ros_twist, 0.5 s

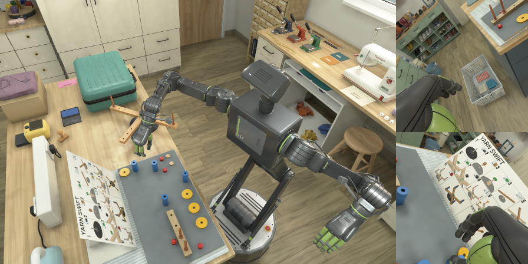R 472 -302 186, 3 0 -100, 95 31 2, 28, tips 15 25 124, 24 68 125, 6 69 125, -10 40 66, -21 39 59. L 200 474 206, 0 1 -100, -98 17 0, 96, tips 15 12 123, 21 -106 124, 4 -106 125, -13 -107 122, -28 -104 102. Base. Camera 814 460 1150, -46 -52 -72, -75 66 0

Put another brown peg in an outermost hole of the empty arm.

right_twist: {linear: {x: 0.143, y: 0.200, z: -0.015}, angular: {x: 0.00, y: 0.03, z: 0.29}}
right_gripper: {position: 0.028}
right_thumb: {thumb_x: 0.000, thumb_y: 0.000, thumb_z: 0.000}
right_index: {index_x: 0.000, index_y: 0.000, index_z: 0.000}
right_middle: {middle_x: 0.000, middle_y: 0.000, middle_z: 0.000}
right_ring: {ring_x: 0.000, ring_y: 0.000, ring_z: 0.000}
right_little: {little_x: 0.000, little_y: 0.000, little_z: 0.000}
left_twist: {linear: {x: 0.001, y: 0.001, z: 0.000}, angular: {x: 0.00, y: 0.00, z: 0.00}}
left_gripper: {position: 0.096}
left_thumb: {thumb_x: 0.000, thumb_y: 0.000, thumb_z: 0.000}
left_index: {index_x: 0.000, index_y: 0.000, index_z: 0.000}
left_middle: {middle_x: 0.000, middle_y: 0.000, middle_z: 0.000}
left_ring: {ring_x: 0.000, ring_y: 0.000, ring_z: 0.000}
left_little: {little_x: 0.000, little_y: 0.000, little_z: 0.000}
cmd_vel: {linear: {x: 0.000, y: 0.000}, angular: {z: 0.000}}
